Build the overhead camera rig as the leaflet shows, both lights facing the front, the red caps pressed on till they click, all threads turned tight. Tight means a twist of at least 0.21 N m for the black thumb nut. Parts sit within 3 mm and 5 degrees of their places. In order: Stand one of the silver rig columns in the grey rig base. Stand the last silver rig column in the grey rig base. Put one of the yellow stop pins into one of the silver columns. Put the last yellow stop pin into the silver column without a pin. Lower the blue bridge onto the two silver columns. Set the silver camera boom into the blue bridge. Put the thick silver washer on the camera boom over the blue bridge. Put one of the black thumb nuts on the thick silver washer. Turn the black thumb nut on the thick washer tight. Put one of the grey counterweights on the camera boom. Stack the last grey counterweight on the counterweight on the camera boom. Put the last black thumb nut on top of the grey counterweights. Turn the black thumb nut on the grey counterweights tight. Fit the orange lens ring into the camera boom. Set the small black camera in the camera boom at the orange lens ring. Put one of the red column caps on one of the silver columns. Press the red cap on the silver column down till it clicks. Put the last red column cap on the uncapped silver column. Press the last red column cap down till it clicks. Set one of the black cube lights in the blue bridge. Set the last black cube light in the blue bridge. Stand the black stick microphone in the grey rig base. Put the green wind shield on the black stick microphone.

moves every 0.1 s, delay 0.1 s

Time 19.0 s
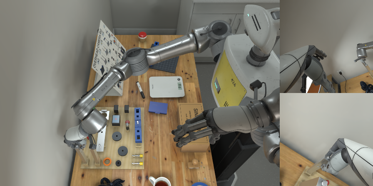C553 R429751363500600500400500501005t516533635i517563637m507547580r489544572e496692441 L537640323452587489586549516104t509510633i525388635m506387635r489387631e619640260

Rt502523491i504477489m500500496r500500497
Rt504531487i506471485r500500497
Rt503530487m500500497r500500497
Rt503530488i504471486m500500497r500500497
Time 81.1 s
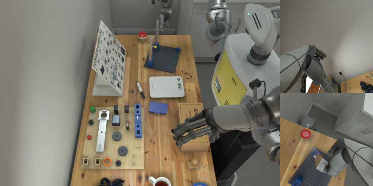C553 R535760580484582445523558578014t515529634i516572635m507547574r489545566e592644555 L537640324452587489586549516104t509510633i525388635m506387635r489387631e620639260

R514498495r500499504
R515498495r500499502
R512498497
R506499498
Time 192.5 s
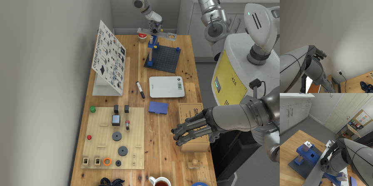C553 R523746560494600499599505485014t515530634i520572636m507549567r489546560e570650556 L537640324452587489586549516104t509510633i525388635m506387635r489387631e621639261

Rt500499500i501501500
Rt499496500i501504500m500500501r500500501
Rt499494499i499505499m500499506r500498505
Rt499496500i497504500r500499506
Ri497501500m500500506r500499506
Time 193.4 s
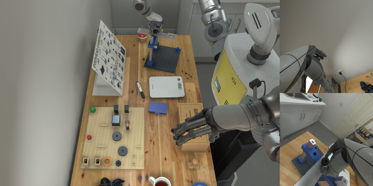C553 R522746561495600498599505514021t514525634i517576636m507548578r489544570e570650556 L537640324452587488586549516104t509510633i525388635m506387635r489387631e621639261

R501498498502449500500m500500501r500500501
R501498499502450500500
R501499499502450500500m500500501e522491501
R502499499501449500500
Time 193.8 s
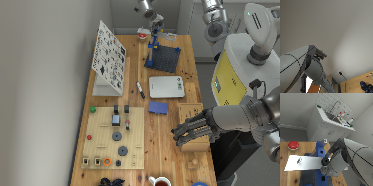C553 R522746560497600497563504577020t514525634i516576636m507547580r489544571e575646555 L537640324452587488586549516104t509510633i525388635m506387635r489387631e621639261

R501499499501449500500
R503499500502450500500
R502498499501450501500
R502498499501449501500
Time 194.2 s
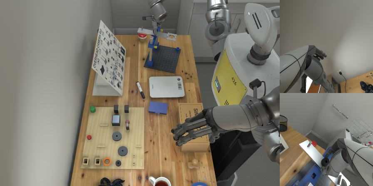C553 R522746560500600497494503600020t514525634i516576636m507547580r489544571e587641555 L537640324452587488586549516104t509510633i525388635m506387635r489387631e620639260

R502498499501449501500e535486491
R502499500501449500500
R502498500501460501500
R502498501500480502500
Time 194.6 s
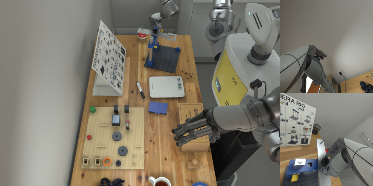C553 R523746560503600500429502570020t514525634i516576636m507547580r489544571e600635551 L537640324452587489586549516104t509510633i525388635m506387635r489387631e620639260

hold
hold
hold
Rt501503500i500495500
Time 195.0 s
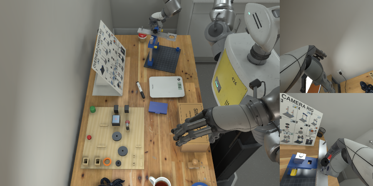C553 R523746560501600500422501563020t514525634i516576636m507547580r489544571e602633550 L537640324452587489586549516104t509510633i525388635m506387635r489387631e620639260

Rt501505500i500494500
Ri500494500
Rt501504500i500494500
Rt500500499i500497499
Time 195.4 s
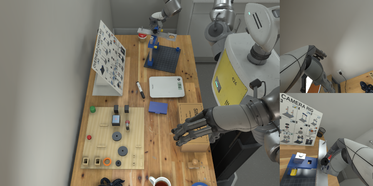C553 R523746560501600500422501563014t515529634i517571636m507547580r489544571e602633550 L537640324452587489586549516104t509510633i525388635m506387635r489387631e620639260

Rt501511497i502487496m500500498r500500499
Rt502523492i504477491m500500496r500500497
Rt503532489i505470488
R502499499500511500500t503531489m500500497r500500497
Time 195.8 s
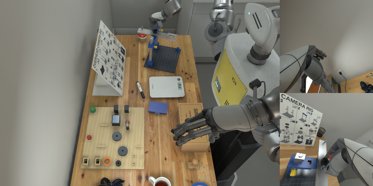C553 R523746560501600500422501563012t515530633i517568635m507547578r489544569e602633550 L537640324452587489586549516104t509510633i525388635m506387635r489387631e620639260

R502499499499531500500t503530489m500500497r500500497
R501499499499545500500t503530489m500500497r500500497
R500499500499551500500t503530489m500500497r500500497
R500499500499551499500t503530489m500500497r500501497
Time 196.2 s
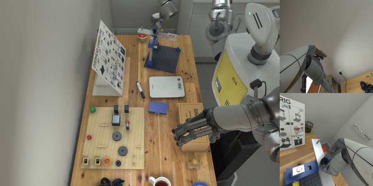C553 R523746560500600498459502591011t515531634i518568635m507547574r489544566e598636552 L537640324452587489586549516104t509510633i525388635m506387635r489387631e620639260

R501499499499551499500t503530489m500500497r500501497
R502499499499551500500t503530489m500500497r500501497
R502499499499551500500t504530489m500500497
R502499499498551499500t504530489m500501497r500501498
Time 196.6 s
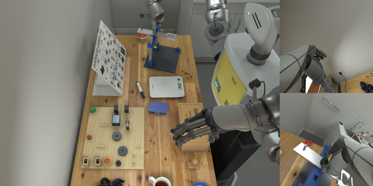C553 R523746561497600496532504595011t515531634i518568635m507548570r489545562e584642555 L536640324452587489586549516104t509510633i525388635m506387635r489387631e620639260

R501499499498551499500t504530489i504472488
R501499500498552500500t504530489r499502499
R501499500499552500500t504530489
R502499499499551500500t503530489
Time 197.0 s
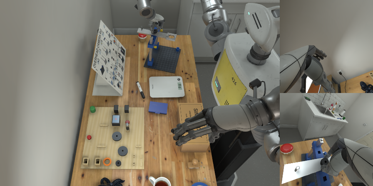C553 R523746561494600497588506547012t515531634i516568635m507549568r489547560e574647555 L537640324452587489586549516104t509510633i525388635m506387635r489387631e620639260

R502499499498551500500t503530488
R502499500498540501500t503530489
R501499500499520500500t503530489
Rt503530489
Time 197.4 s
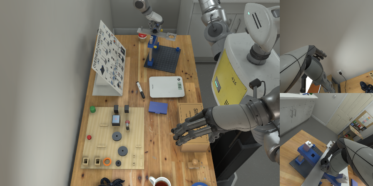C553 R523746561493600500599507486012t515531634i516568635m507549568r488547560e570649556 L537640324452587489586549516104t509510633i525388635m506387635r489387631e620639260

Rt503530489
Rt503530489
Rt503530489
Rt502523492i504478492
Rt501508498i501492498
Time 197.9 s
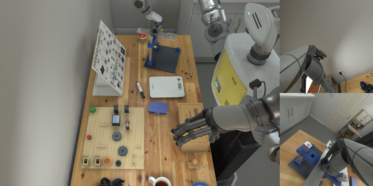C553 R523746560494600499599506485012t515531634i517568635m507549568r488547560e570650556 L537640324452587489586549516104t509510633i525388635m506387635r489387631e620639260

Rt500499500i499500500
Ri500501500
hold
Rt500500499i500501500
Rt500498500i500502500
Rt499495500i499505500m500499503r500498503
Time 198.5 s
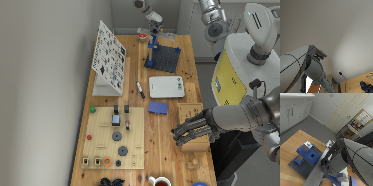C553 R523746560494600499599506485015t515528634i517571636m507549568r488547560e570650556 L537640324452587489586549516104t509510633i525388635m506387635r489387631e620639260

Rt499496500i500506499m500500505r500499505
Rt500498500i500503499m500500506r500499506
R502499499500497501500i500501500m500500507r501499506
R502499499501480500500m500500506r501499505
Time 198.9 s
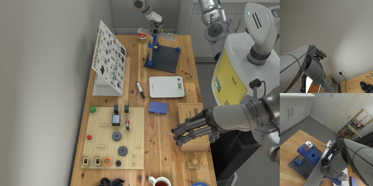C553 R523746561494600499599506485022t514524634i516576635m507548572r488546565e570650556 L537640324452587489586549516104t509510633i525388635m506387635r489387631e620639260

R501499499501461500500m500500502r501498504
R500498499501451500500t500501500m500500502r500499503
R501498499502449500500m499500502
R501498499502449500500
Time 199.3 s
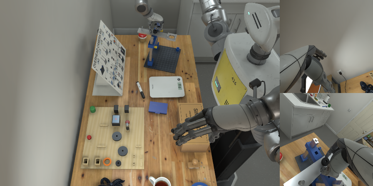C553 R523746561494600497595507532021t514525634i516576635m507548577r490544570e572648555 L537640324452587488586549516104t509510633i525388635m506387635r489387631e620639260

R501499499502449500500m500500502
R501498499502449500500
R501498499502449500500
R501498499502449500500e529486496
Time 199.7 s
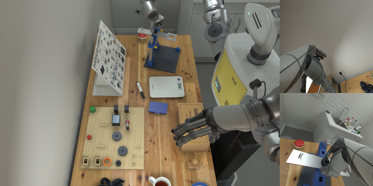C553 R523746560497600496548505588020t514526634i516576635m507547580r489544571e579643555 L537640324452587488586549516104t509510633i525388635m506387635r489387631e620639260

R501499499502449500500 Le499500500
R501499499501449501500
R502499499501450501500
R502498499501449501500e528484490
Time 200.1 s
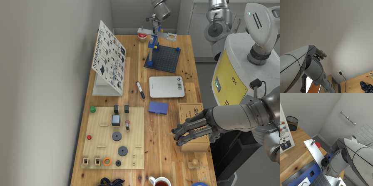C553 R522746560501600497475503597020t514526634i516576635m507547580r489544571e591636553 L537640324452587489586549516104t509510633i525388635m506387635r489387631e620639260

R502498499501452501500
R502498500501470501500
R502498501500489501500
hold
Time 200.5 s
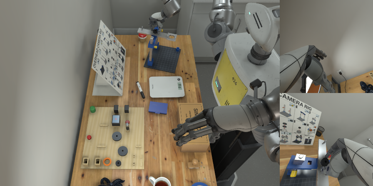C553 R523746560502600500423502564020t514526634i516576635m507547580r489544571e598630549 L537640324452587489586549516104t509510633i525388635m506387635r489387631e619639260

R501499500
Ri500498500
Rt500504501i500495500
Ri500495500
